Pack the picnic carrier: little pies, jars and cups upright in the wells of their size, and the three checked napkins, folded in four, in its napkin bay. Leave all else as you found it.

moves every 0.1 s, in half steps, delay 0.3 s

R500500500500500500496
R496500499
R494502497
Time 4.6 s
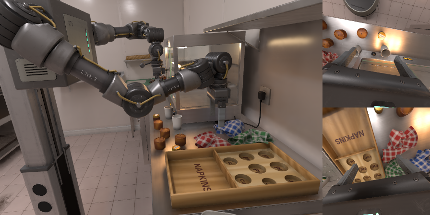C517 R547575429500600500501500600110e476544412 L492564537500600500501500600110e471478590

R496502497500498498500
hold
R500498500500500500500
hold
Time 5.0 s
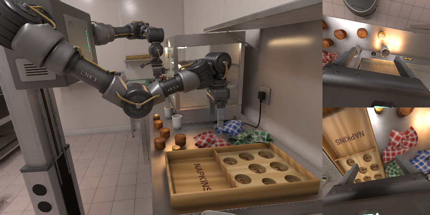C517 R547575429500600500501500600106e475545412 L492564537500600500501500600110e471478590

hold
hold
hold
B500500501
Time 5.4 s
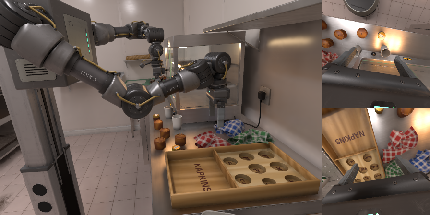C517 R547575429500600500500500600106e475545412 L492564537500600500501500600110e471478590

B501500510
B503500524
R499500504 B505500541
L499500506 B506500553
R500500508 B507500563
L497500503 B508501568
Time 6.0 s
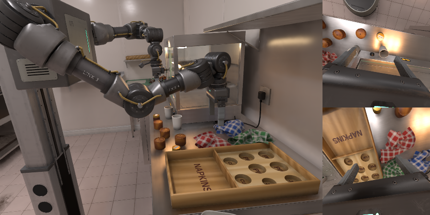C517 R547575432500600500498500600106e477545415 L491564539500600500499500600110e467478593

L496500501 B509501569
B508500565
B507500559
B506500549
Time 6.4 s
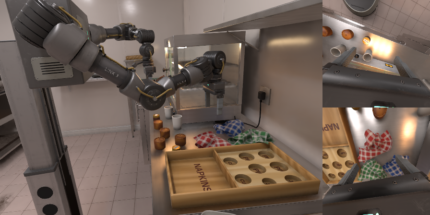C517 R552576460500600500481500598106e486545432 L478564556500600500482500598110e443478606

B505500536
R500500496 L502498497 B502500520
R502500494
L504498493
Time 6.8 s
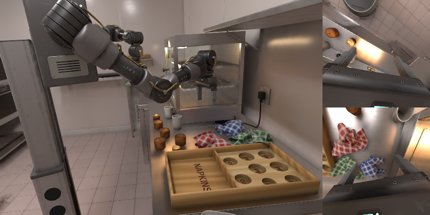C517 R551575495500600500461500592106e492545451 L459564573500600500462500592110e418478614

hold
R501500498
hold
hold
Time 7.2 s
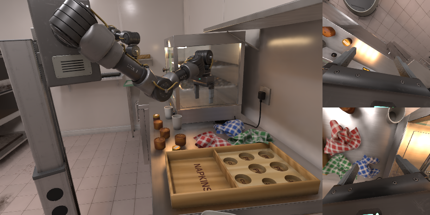C517 R550575500500600500458500591106e493545454 L455564575500600500458500591110e413478614

L499500502
hold
hold
hold
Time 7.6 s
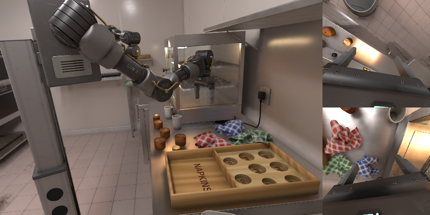C517 R551576500500600500458500591106e493545454 L456564575500600500458500591110e414478614

R494504491503498495497
R488510482508494488492
R481518471510490480500e452558471
R477518461514488475486
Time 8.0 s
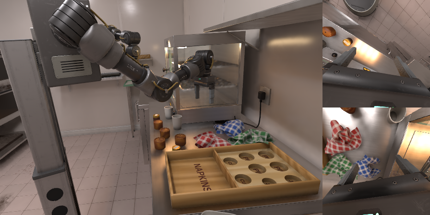C517 R551575500500600500458500591106e493545454 L456564575500600500458500591110e414478614

R474520456515488474500
R474520456515488474495
R471522460517488473500
R469520460516488475496
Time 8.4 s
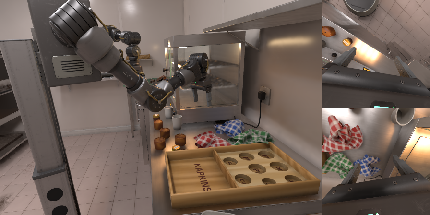C517 R547578495513599508452499588092e484556449 L456564575500600500458500591110e414478614

R457522455510486480500e420548450
R448522452506484487497e418540454
R436524448503482495500e413534458
R427524447501480498497e415528459
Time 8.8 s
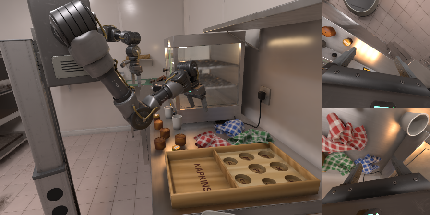C517 R542582487528594519446499584083e469568438 L456564575500600500458500591110e414478614

R421524449500480500500e415522459
R425522451500480500500e417516463
R439518458500484500500e435510467
R456514469499488502500e455506473
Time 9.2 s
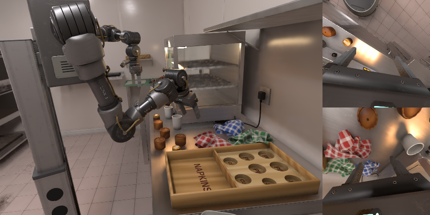C517 R529587476532591528435500576077e451575429 L456564575500600500458500591110e414478614

R478508483
R493502496500498500497
R500502500500500500497
hold
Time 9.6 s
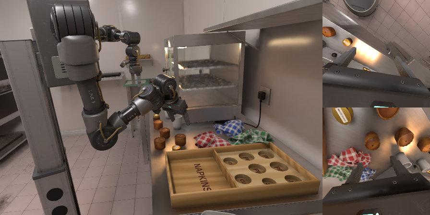C517 R515591467529590532426500567077e437578423 L456564575500600500458500591110e414478614

hold
hold
hold
R500512500
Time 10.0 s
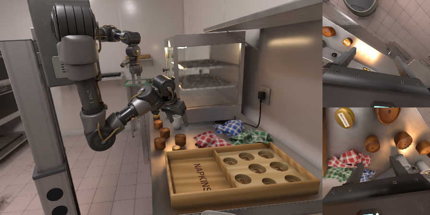C517 R515591467528591532426500567074e436578422 L456564575500600500458500591110e414478614

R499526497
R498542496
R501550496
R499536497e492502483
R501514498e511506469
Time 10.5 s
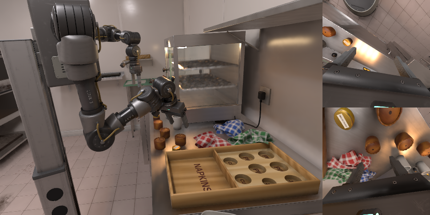C517 R515594466528591532426500567074e435578422 L456564575500600500458500591110e414478614

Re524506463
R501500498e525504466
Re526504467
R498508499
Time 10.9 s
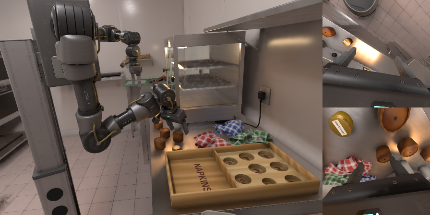C517 R514601466528591532426500567074e433578419 L456564575500600500458500591110e414478614

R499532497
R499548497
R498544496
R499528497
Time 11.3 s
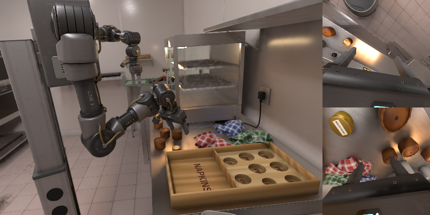C517 R515601466528590532426500567074e437579413 L456564575500600500458500591110e414478614

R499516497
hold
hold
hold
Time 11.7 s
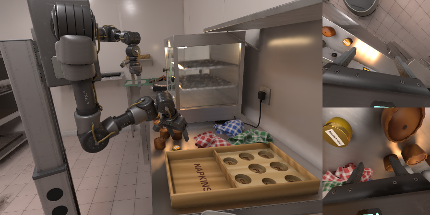C517 R514610465528591532426500567074e430578421 L456564575500600500458500591110e414478614

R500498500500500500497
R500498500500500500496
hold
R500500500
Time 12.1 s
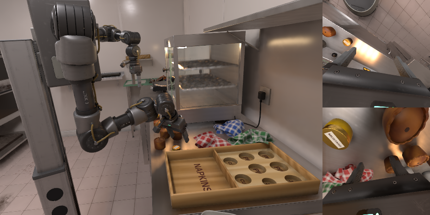C517 R514610465528591532426500567074e429578421 L456564575500600500458500591110e414478614

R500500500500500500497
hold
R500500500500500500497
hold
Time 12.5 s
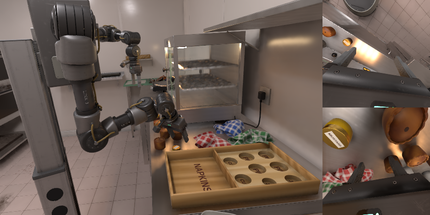C517 R514610465528591532426500567070e429578421 L456564575500600500458500591110e414478614

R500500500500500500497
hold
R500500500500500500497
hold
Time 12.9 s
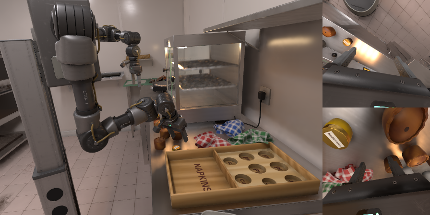C517 R514610465528591532426500567064e430578421 L456564575500600500458500591110e414478614

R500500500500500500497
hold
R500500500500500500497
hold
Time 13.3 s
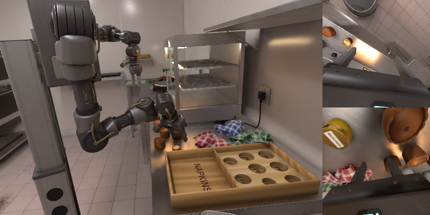C517 R514610465528591532426500567058e430578421 L456564575500600500458500591110e414478614

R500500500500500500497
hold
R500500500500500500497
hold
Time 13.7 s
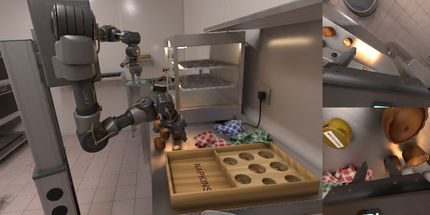C517 R515610465528591532426500567052e430578421 L456564575500600500458500591110e414478614

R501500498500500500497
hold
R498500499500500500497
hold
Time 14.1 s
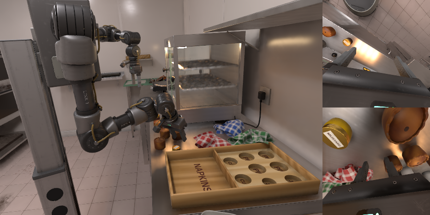C517 R515610465528591532426500567046e430578421 L456564575500600500458500591110e414478614

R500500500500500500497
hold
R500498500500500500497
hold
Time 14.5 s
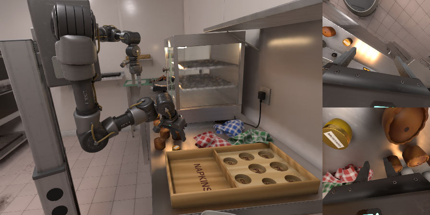C517 R514610465528591532426500567040e430578420 L456564575500600500458500591110e414478614

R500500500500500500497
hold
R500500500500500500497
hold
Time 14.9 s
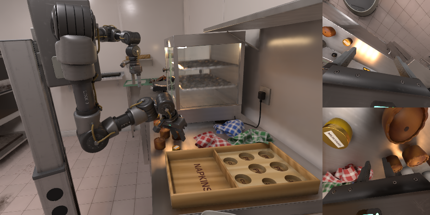C517 R515610465528591532426500567034e430578420 L456564575500600500458500591110e414478614

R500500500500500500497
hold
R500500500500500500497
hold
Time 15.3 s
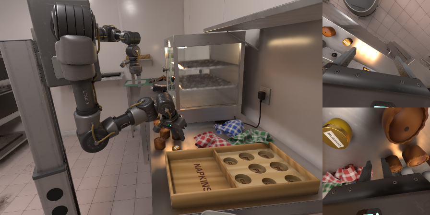C517 R515610465528591531426500567028e430578420 L456564575500600500458500591110e414478614

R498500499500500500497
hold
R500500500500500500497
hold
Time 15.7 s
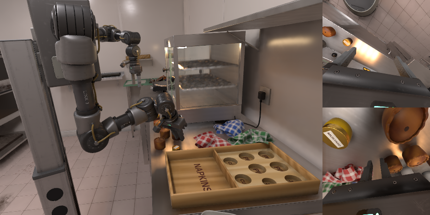C517 R515610465528591531426500567022e430578420 L456564575500600500458500591110e414478614

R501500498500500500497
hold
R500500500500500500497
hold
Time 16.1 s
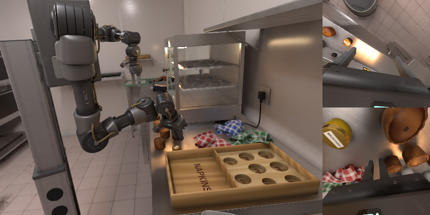C517 R514610465528591531426500567016e430578420 L456564575500600500458500591110e414478614

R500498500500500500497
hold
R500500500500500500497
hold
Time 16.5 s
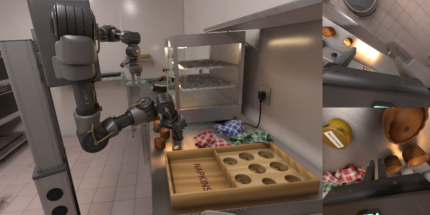C517 R515610465528591531426500567010e430578420 L456564575500600500458500591110e414478614

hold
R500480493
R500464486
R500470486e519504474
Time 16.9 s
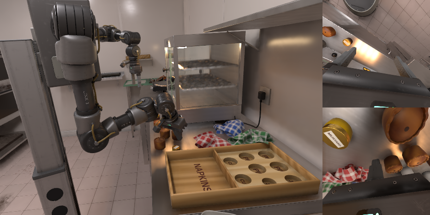C517 R515610465528591531426500567000e430578420 L456564575500600500458500591110e414478614

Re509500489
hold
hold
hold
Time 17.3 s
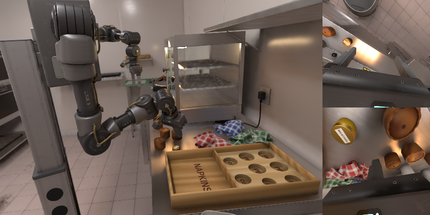C517 R514605463528591531426500567000e433579416 L456564575500600500458500591110e414478614

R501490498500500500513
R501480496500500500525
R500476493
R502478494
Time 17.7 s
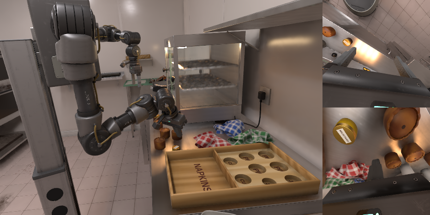C517 R514605463528591531426500567000e433579416 L456564575500600500458500591110e414478614

R499484497
hold
hold
hold
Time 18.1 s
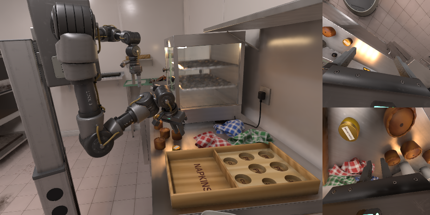C517 R515601462528591531426500567025e436579412 L456564575500600500458500591110e414478614

hold
R500490500500500500513
R500482500500500500525
R502476501
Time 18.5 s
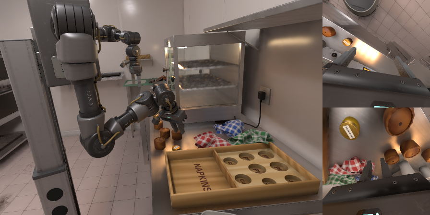C517 R514600462528591531426500567025e437579412 L456564575500600500458500591110e414478614

R500478500
R500486500
R500494500
R500498500
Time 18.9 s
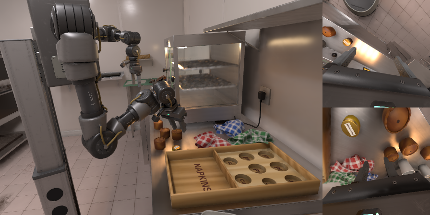C517 R515596462528591531426500567050e439579410 L456564575500600500458500591110e414478614

hold
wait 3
R499500504501506498503
R500498512501512498506
R498498518501518498500
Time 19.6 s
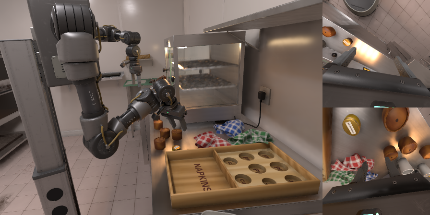C517 R515595462528591531426500567050e440579409 L456564575500600500458500591110e414478614

R500498522502522497509
R497498522502524497500
R496496524502526497513
R495498526503526499500
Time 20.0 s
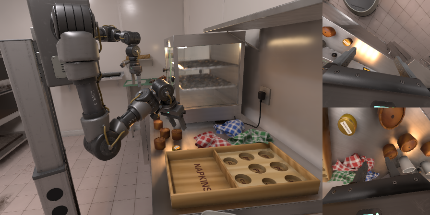C517 R514595464531590529431500572050e444579404 L456564575500600500458500591110e414478614

R497498527503526499511
R495498526504526498500
R495498526502526497504
R495498526502526497500
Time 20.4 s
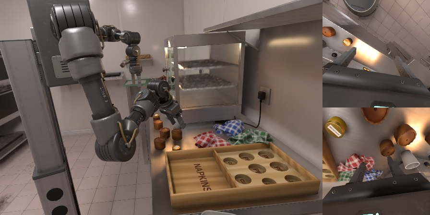C517 R514595469539589524446501584063e459576393 L456564575500600500458500591110e414478614

R496498524501526498504
R496498524503526499500
R494498524504526498500
R495496518502520497500
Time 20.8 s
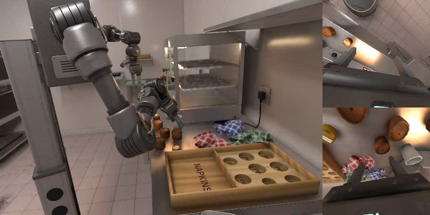C517 R513594474545588517462501593070e476570392 L456564575500600500458500591110e414478614

R498496513501514498500
R498500506500508500500
hold
hold
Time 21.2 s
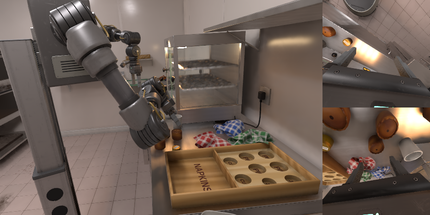C517 R513594479549586510479500598074e486566398 L456564575500600500458500591110e414478614

hold
R500506500
R500516500
R500528500
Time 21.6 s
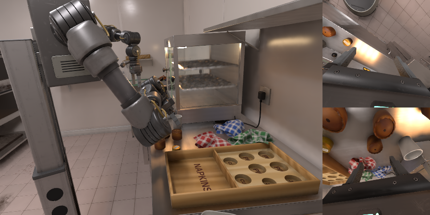C517 R512594480550586509483500598074e487565400 L456564575500600500458500591110e414478614

R500536500
R500538500
R500538500
R500538500502500501500
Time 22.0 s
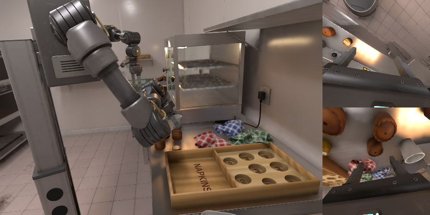C517 R512598480549587508482500598074e486565399 L456564575500600500458500591110e414478614

R500538500
R498530499
R498522499
R500512500
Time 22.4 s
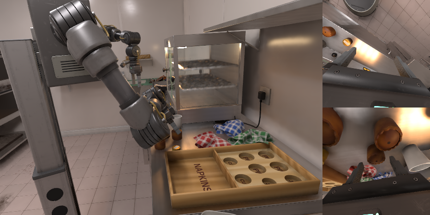C517 R513606480549587509483500599074e486566398 L456564575500600500458500591110e414478614

hold
hold
hold
hold
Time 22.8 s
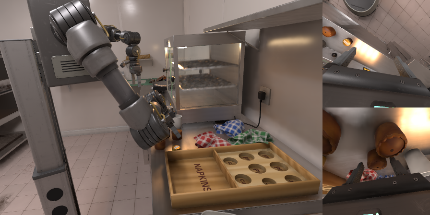C517 R513610480549587509483500598074e485566397 L456564575500600500458500591110e414478614

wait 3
R502502501500500500497
R505506503500500500496
hold
R502502501500500500497
hold
R500500500500500500497
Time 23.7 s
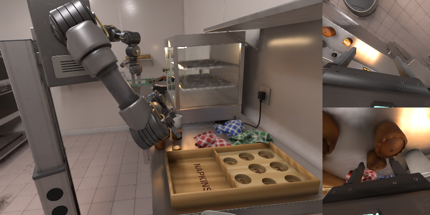C517 R513611480549587509483500598070e485566398 L456564575500600500458500591110e414478614

hold
R500500500500500500497
hold
hold
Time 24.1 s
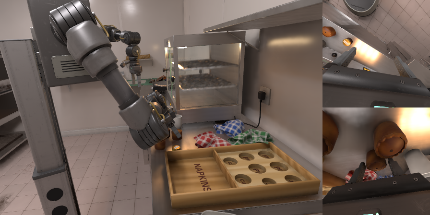C517 R513611480549587509483500598064e485566398 L456564575500600500458500591110e414478614

R500500500500500500497
hold
R500498500500500500497
hold
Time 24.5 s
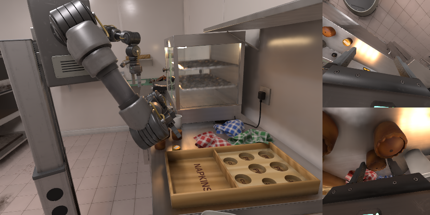C517 R513611480549587509483500598058e485566398 L456564575500600500458500591110e414478614

R500500500500500500497
hold
hold
R498500499500500500497
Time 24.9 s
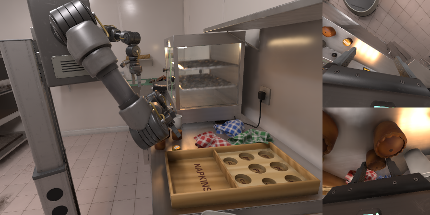C517 R513611480549587509483500598055e485566398 L456564575500600500458500591110e414478614

hold
R500500500
hold
R500500500500500500497
R500500500500500500496
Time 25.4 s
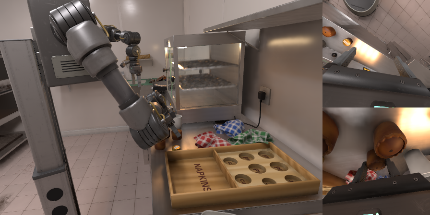C517 R513611480549587509483500598050e485566398 L456564575500600500458500591110e414478614

R500498500
R500484500
R500466500
R500444500
R501428498500500500497
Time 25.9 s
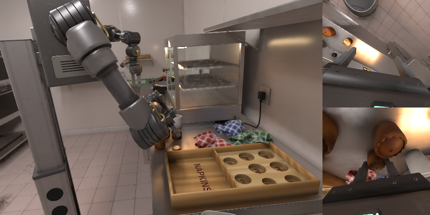C517 R513611480549587509483500598048e485566398 L456564575500600500458500591110e414478614

R510424492500500500496
R522430481500500500509
R544452462500500500497
R564476446
